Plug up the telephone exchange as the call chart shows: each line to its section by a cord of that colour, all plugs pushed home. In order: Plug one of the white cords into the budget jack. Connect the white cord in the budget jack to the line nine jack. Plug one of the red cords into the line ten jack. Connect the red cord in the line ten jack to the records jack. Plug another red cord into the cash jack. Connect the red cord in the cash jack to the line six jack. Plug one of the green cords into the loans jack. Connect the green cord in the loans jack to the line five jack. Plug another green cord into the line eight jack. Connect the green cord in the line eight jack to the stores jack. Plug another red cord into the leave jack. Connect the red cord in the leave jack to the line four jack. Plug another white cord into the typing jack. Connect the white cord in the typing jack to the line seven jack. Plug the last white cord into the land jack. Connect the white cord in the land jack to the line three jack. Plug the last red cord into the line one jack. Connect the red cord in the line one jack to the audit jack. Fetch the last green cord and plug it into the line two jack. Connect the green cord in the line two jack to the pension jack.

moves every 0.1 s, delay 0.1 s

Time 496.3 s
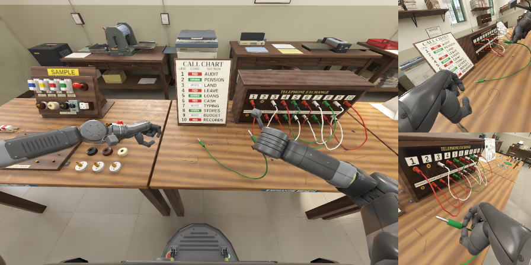C547 R563617340486594532596504529000t516537607i522552608m506544566r490542558l479541553e615582285 L453610345547588504445533423007t518469606i518437608m506457574r490460566l479461560e369553269 E500546

R521543511484519491500t502510495e487481527 L503502501499501498500
R518535528490521495500i498491494e478496526 L503501501
R513522541496519498500t502511494m500500499r500500499l500501499e474505524 L502501501499500499500
R507512546499515500500t503512493i499490493e472505523 L502501501499500498500
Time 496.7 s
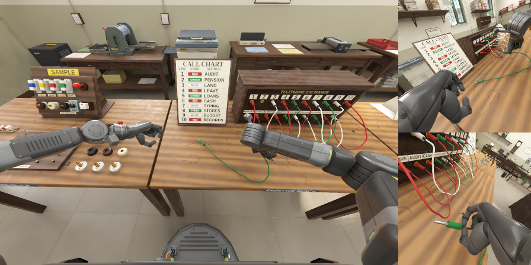C547 R571632350502598519600498501000t516537607i521552608m507544566r490542559l478541554e607578295 L454610346549587503445533423007t518469606i518437608m506457574r490460566l479461560e369554269 E500546

R503503547500509500500e472500523 L502500500
R501500547501506500500t503513493i501488492m500500499r500500499l501500499e471497522 L502500500500501499500
R501499546501505500500e470497522 L502500500
R501499544502504500500t504514492i503487491m500500499r500501498e470496520 L502500500500500499500
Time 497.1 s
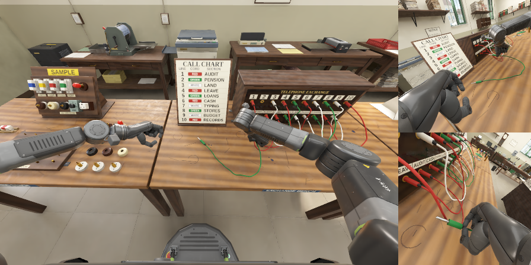C547 R572633369504598518599498489000t515537607i519552609m507544565r490542558l479541552e595578304 L454611346551586502445534423007t518469606i518437608m506457574r490460566l479461560e370556270 E500546

R501499542505503500500e471496517 L502500499
R501499538508501500500t504515491m500501498l500501499 L502499499500500499500
R501500532509500500500
R501501527509500500500 L501500499
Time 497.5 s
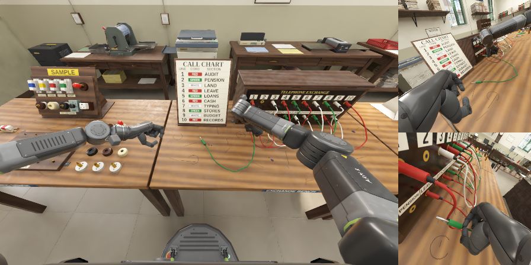C547 R572634385504597526599499486000t515538607i519552609m507545563r490543556l478542551e585577310 L455612346552585501446534423007t518469606i518437608m506457574r490460566l479461560e370556270 E500546

R501500520507499500500 L501500500500501500500
R501499510504499500500t504514492
Rt504510495i502491494r500501499
Rt503507496i501493495
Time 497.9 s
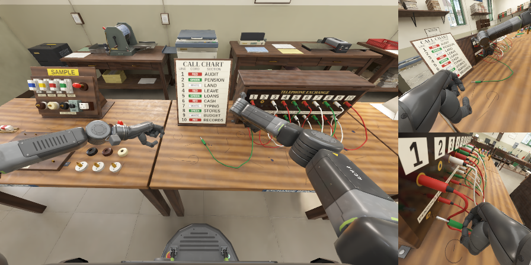C547 R572634391504595532599500487000t515537607i519552609m507545563r490543556l478542551e582577311 L455612347552585501445534424007t518469606i518437608m506457574r490460566l479461560e370557270 E500546

hold
hold
hold
L501498499
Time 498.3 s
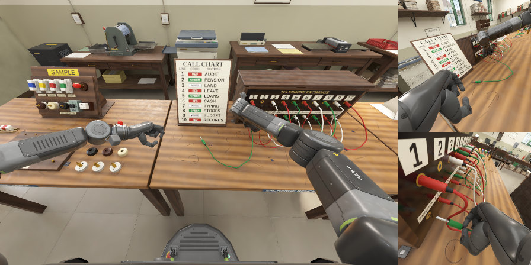C547 R572634391504595532599500487000t515537607i519552608m507545563r490544556l478542551e582577311 L455612347552585501445534424007t518469606i518437608m506457574r490460566l479461560e370557270 E500546

L502497498
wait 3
R500499499
hold
R500499499499501500500
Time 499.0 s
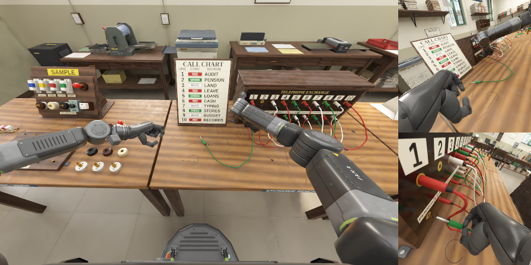C547 R572634391504595532599500487000t515537607i519552608m507545563r490544556l478542551e582577311 L455611346552585501445534424007t518469606i518437608m506457574r490460566l479461560e370557270 E500546

R501499501495502501500
R502499504490503502500
R501500505487504502500
R501500505486504502500
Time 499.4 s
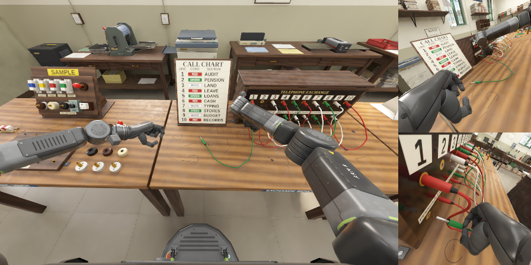C547 R572634392503597522599500483000t515537607i519552608m507545563r490544556l478542551e573575314 L455611346552585501445534424007t518469606i518437608m506457574r490460566l479461560e370557270 E500546

R501500504488504502500
R501499501492503502500t503508496
Rt504509496i502491495
R503498497t503508497i501493496
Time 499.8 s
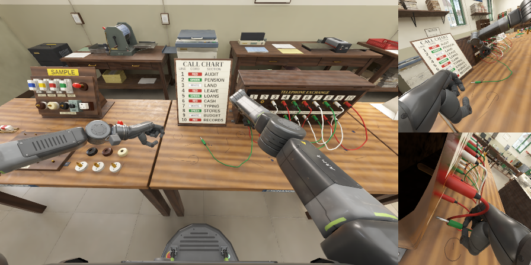C547 R572634393501600507598500479000t515537607i519552608m507545563r490544556l478542551e553569317 L455612346552585501445534424007t518469606i518437608m506457574r490460566l479461560e370557270 E500546

hold
Rt503508496
hold
hold
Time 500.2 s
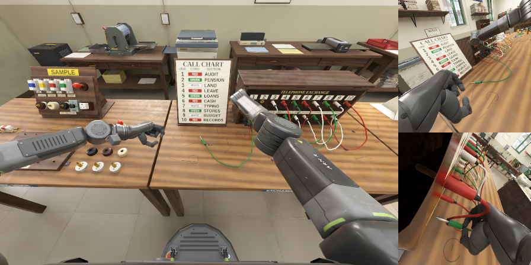C547 R572634393502600507598500479000t515537607i519552609m507545563r490544556l478542551e554570317 L455611346552585501445534424007t518469606i518437608m506457574r490460566l479461560e370557270 E500546

hold
hold
hold
hold
hold
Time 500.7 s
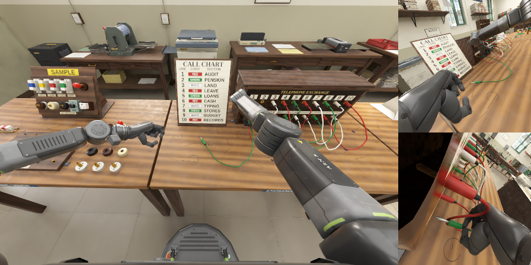C547 R572634393502600507598500479000t515537607i519552609m507545563r490544556l478542551e555570317 L455612346552585501445534424007t518469606i518437608m506457574r490460566l479461560e370557270 E500546

L501499499
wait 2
Re489501500
Re488502500
Re488502500
Re488502500
Re487503499
hold
R501503495e496519495
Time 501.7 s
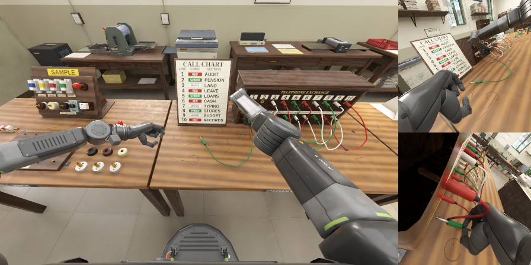C547 R572633394501600509598501479000t515537607i519552609m507545563r490544556l478542551e553570317 L455612346552585501445534424007t518469606i518437608m506457574r490460566l479461560e370557270 E500546

R502505487
R504501483501501499500
R508496482t503510495i502491494 L501498499500500500500
R501497480503500499500t504512494i503489493
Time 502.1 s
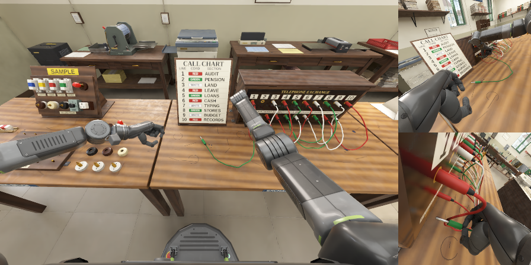C547 R572634389502600509598500479000t515537607i519552609m507545563r490544556l478542551e559586311 L455611346552585501445534424007t518469606i518437608m506457574r490460566l479461560e370556270 E500546

R499498474504500499500t503511494i502490493
R498498468505500499500t504509495i502492494
R497497466505500499500t503510495i502491494e504540469
R496497464506500499500t504512494i502489493e479544464
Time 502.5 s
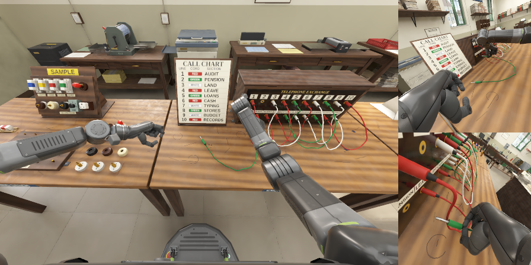C547 R571633377503599516598500479000t515537607i519552609m507545563r490544556l478542551e566602300 L455611346552585501445534424007t518469606i518437608m506457574r490460566l479461560e370557270 E500546

R495497458507500499500t504513493i503488492e465546458
R496496453507501498500t504514492i503487491e467541455 L501499499
R495495452507501497500t504515491i503487490e474533455
R494495453508500497500e481527456
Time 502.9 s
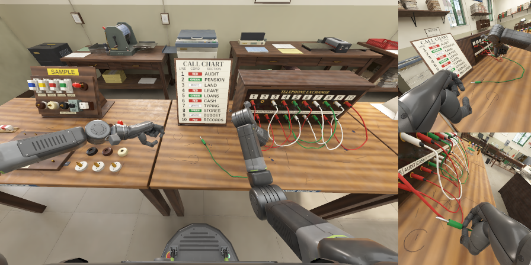C547 R570631359505596526598500479000t515537607i519552609m507545563r490544556l478542551e554619282 L455611346552585501445534424007t518469606i518437608m506457574r490460566l479461560e370557270 E500546

R494495454508500498500e486523456
R494496459507500498500e490518460
R495497469505500499500
R497498480503500499500
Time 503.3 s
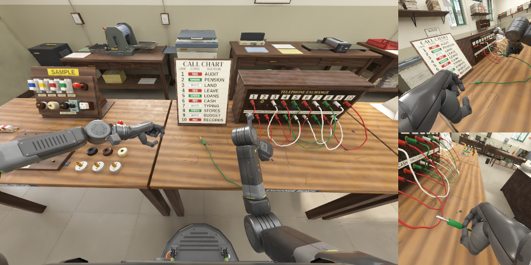C547 R568630343508593536598500479000t515537607i519552609m507545563r490544556l478542551e550627266 L455611347552585501445534424007t518469606i518437608m506457574r490460566l479461560e370557271 E500546

R499499491t504513492i503488491
Rt504509495i502491494
Rt503507496i501493495
hold
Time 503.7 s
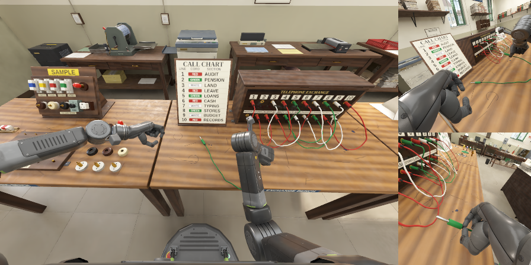C547 R567630341508593537598500479000t515537607i519552609m507545563r490544556l478542551e550628264 L455611347552585501445534424007t518469606i518437608m506457574r490460566l479461560e370557271 E500546

hold
hold
B503499499
B510496495
B517494491
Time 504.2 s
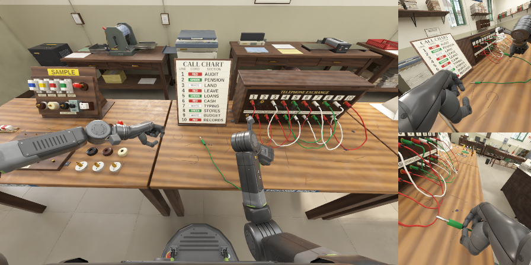C546 R567629342508593537598500479000t515537607i519552608m507545563r490544556l478542551e551628265 L456611347552585501445535424007t518469606i518437608m506457574r490460566l479461560e371557273 E500546

B516494491
hold
hold
hold
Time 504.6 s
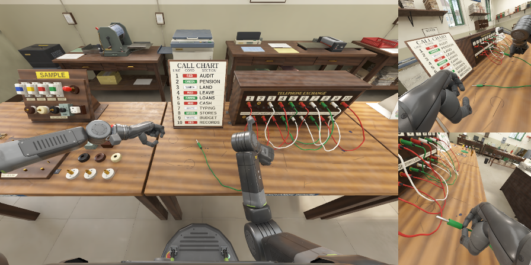C547 R567631340508593536598500479000t515537607i519552608m507545563r490544556l478542551e549628261 L455612346552585500445534423007t518469606i518437608m506457574r490460566l479461560e369556268 E500546

hold
hold
hold
hold
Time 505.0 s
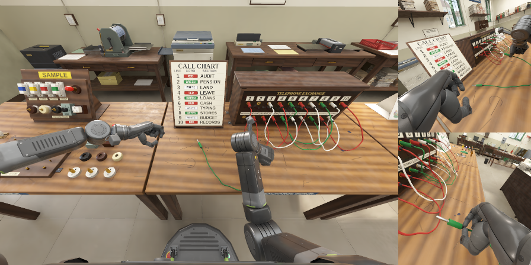C547 R567630341508593537598500479000t515537607i519552608m507545563r490544556l478542551e550628264 L456611347552585501445534424007t518469606i518437608m506457574r490460566l479461560e371557271 E500546

hold
hold
R504491505499500501500e494496510
R508482513498500502500e489491521
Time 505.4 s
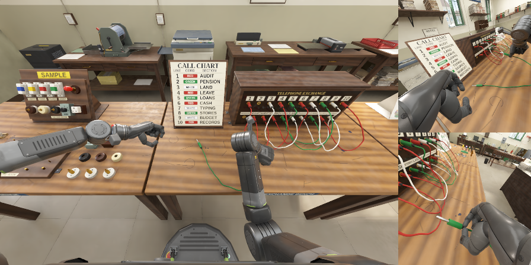C547 R567630341508593536598500479000t515537607i519552608m507545563r490544556l478542551e549628265 L455611347552585501445534424007t518469606i518437608m506457574r490460566l479461560e370557271 E500546

R511473521497499502500e486485532
R514468526496499503500e486479540
R515465529496499503500e487474544
R516466530495499504500e490469545
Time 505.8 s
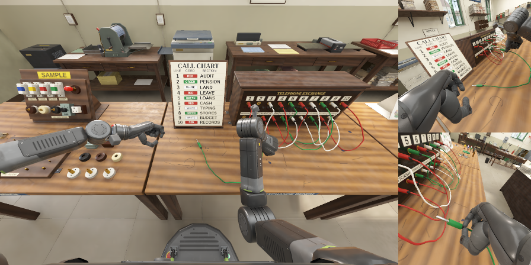C547 R572618351504595532598503479000t515537607i519552608m507545563r490544556l478542551e543619281 L455612347552585501445534424007t518469606i518437608m506457574r490460566l479461560e370557271 E500546

R517470534493498506500e494462548
R517476540490498508500e499455550
R517485545487497510500t503509496i502492495e508449550
R515494545485497511500t503511495i502490494e519447545
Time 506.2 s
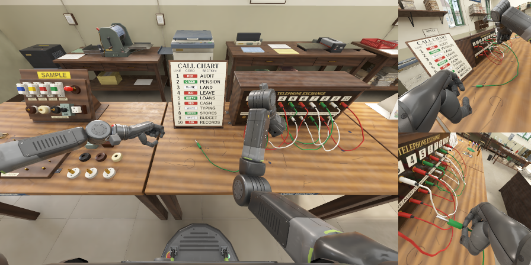C547 R578607366494598519598509481000t515537607i519552608m507545563r490544556l478542551e543601301 L456612346552585501445534424007t518469606i518437608m506457574r490460566l479461560e370557271 E500546

R512499543487497510500t504513494i503489493e528449537
R508501539491498508500t504514493i503488492e531452529
R506502531495499505500t504515491i503486490e524458521
R504502522497500503500
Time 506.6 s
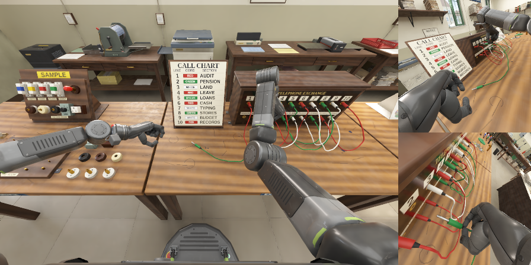C547 R580607382481598501597519483000t515538607i519552609m507545563r490544556l478542551e553581314 L455611346552585501445534424007t518469606i518437608m506457574r490460566l479461560e370556270 E500546

R502501512
R501500504500500501500
Rt504512493i502489492
R502500499t503508496i501492495
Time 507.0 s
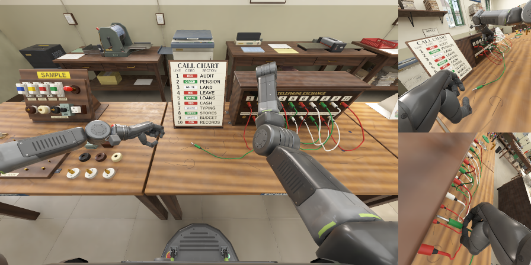C547 R581608387479598499596520483000t515538607i519552609m507545563r490544556l478542551e555575316 L455612346552585501445534424007t518469606i518437608m506457574r490460566l479461560e370557270 E500546

Rt503507496i501493495
hold
hold
hold
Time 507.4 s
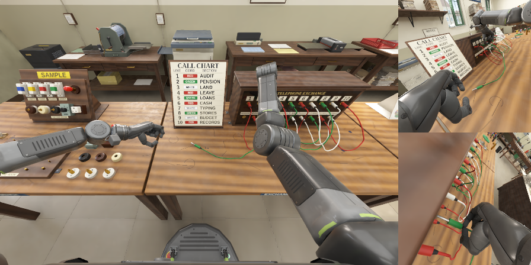C547 R581608387479598499596521482000t515537607i519552608m507545563r490544556l478542551e555575316 L455611346552585501445534424007t518469606i518437608m506457574r490460566l479461560e370557270 E500546

R502499498
hold
hold
hold
R501499502501498500500
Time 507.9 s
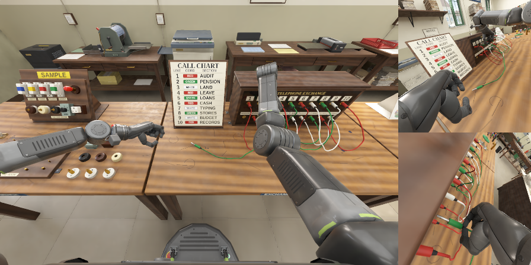C547 R581608387479598499596520482000t515537607i519552608m507545563r490544556l478542551e555575316 L455612346552585501445534424007t518469606i518437608m506457574r490460566l479461560e370557270 E500546

R501499505501496500500
R501498504
hold
hold
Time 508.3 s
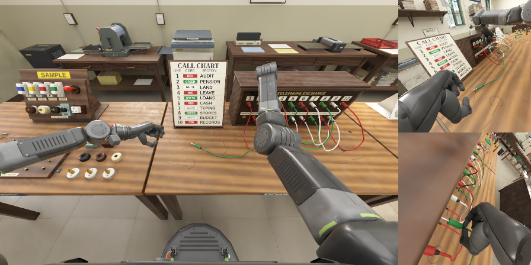C547 R581608389479598499597520486000t515537607i519552608m507545563r490544556l478542551e556574316 L455612346552585501445534424007t518469606i518437608m506457574r490460566l479461560e370557270 E500546

R500499499
hold
R500499501501500500500
R501499505502499500500
R501499508502499500500
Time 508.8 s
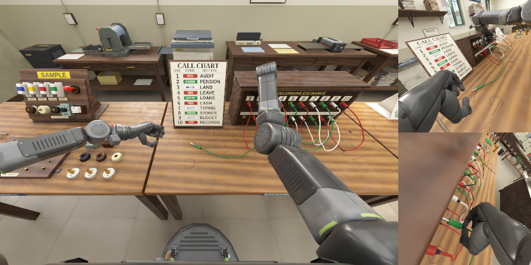C547 R581608390479598500597520486000t515537607i519552608m507545563r490544556l478542551e556573316 L455611346552585501445534424007t518469606i518437608m506457574r490460566l479461560e370557270 E500546

R501499508
R501499505
R501499502
hold
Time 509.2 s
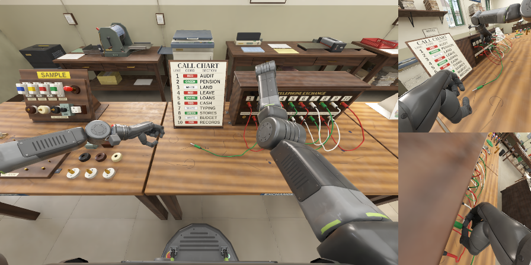C547 R581608393479598501597521487000t515537607i519552608m507545563r490544556l478542551e557569317 L455612346552585501445534424007t518469606i518437608m506457574r490460566l479461560e370557270 E500546

hold
hold
R501497501505501499500
R501496503510502498500
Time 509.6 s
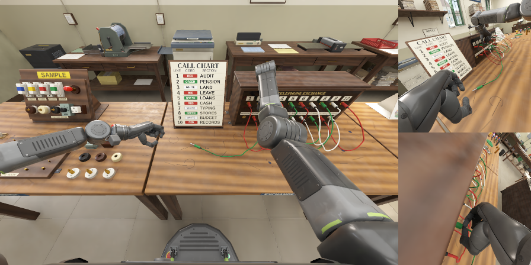C547 R581608393480598503597520487000t515537607i519552608m507545563r490544556l478542551e556570317 L455611346552585501445534424007t518469606i518437608m506457574r490460566l479461560e370557270 E500546

R500497504511503498500
R500498506510502499500t503509496i501492495
R500498509t503510495i502491494
R500499511503501500500t503511494i502490493
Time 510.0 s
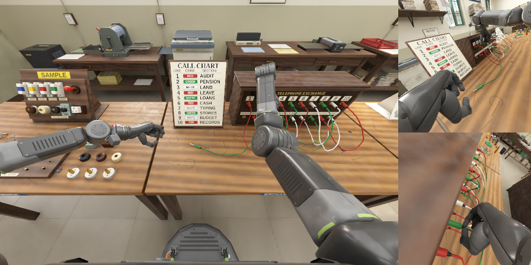C547 R581607396482597516597520487000t515537607i519552609m507545563r490544556l478542551e554576316 L455611346552585501445534424007t518469606i518437608m506457574r490460566l479461560e370557271 E500546

R501498512t504513493i503488492
R500498511t505514492i503487491
R500498510t505515491i503486490
R500498509
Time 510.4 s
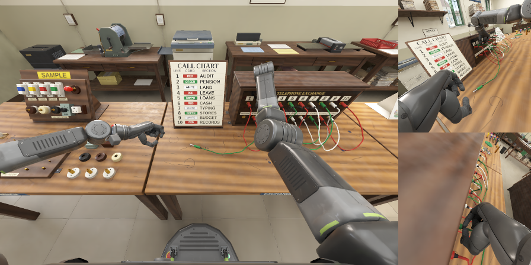C547 R580607400482597517597520486000t514538607i519553609m507545563r490544556l478542551e555569318 L455611347552585501445534424007t518469606i518437608m506457574r490460566l479461560e370557271 E500546

R500498508
hold
hold
hold
R500499507
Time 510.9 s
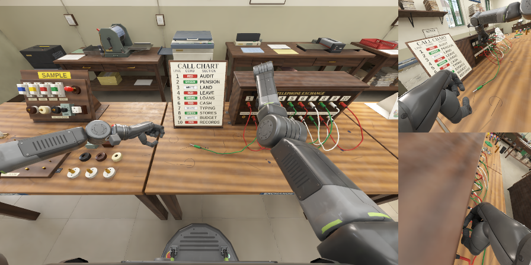C546 R581607401482597517597520486000t512538606i519553609m507545563r490544556l478542551e556568319 L455611347552585501445534424007t518469606i518437608m506457574r490460566l479461560e370557272 E500546

R500499508
R500499509
R499499510
hold
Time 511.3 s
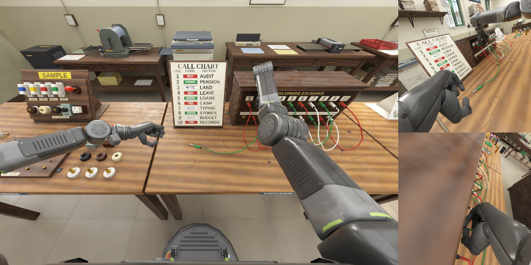C546 R581607402482597517597520486000t512538606i519553609m507545563r490544556l478542551e557565320 L455611347552585501445535424007t518469606i518437608m506457574r490460566l479461560e370557272 E500546

hold
hold
R501500504
R502500499t507514492
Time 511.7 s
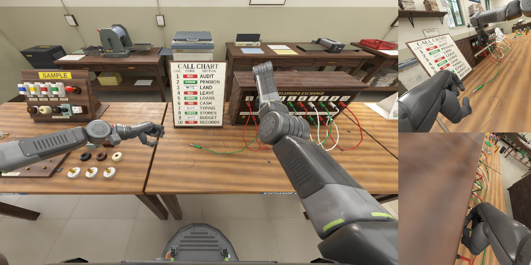C546 R581607402482597517597521486000t512538606i519553609m507545563r490544556l478542551e556567320 L455611347552585501445534424007t518469606i518437608m506457574r490460566l479461560e370557273 E500546

R502501497500499500500t506509494i502491493m500500502r500499502l500499501
R501500497t505500498i500502497m500498506r500497506l501499503
R501499497t505494501i499509499m500499508r500498506l501498507
R501497496t504493502i498510500l500499504
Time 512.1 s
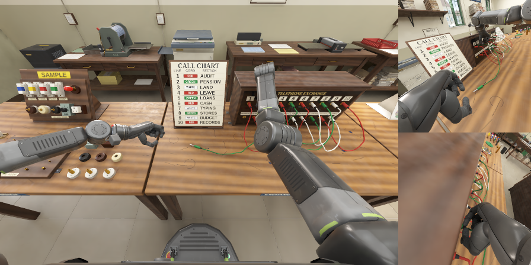C547 R581607399482597518597521487000t516536606i519556607m507544568r490541561l479540555e555572317 L455612346552585501445534424007t518469606i518437608m506457574r490460566l479461560e370557270 E500546

R503493490t502494501m500500506r500500502 L498498498
R503488483t500498500r500500502l500500502 L495498498
R503485473t500500499 L491499498
R502486463i500499500r500500502e498533487 L489499499
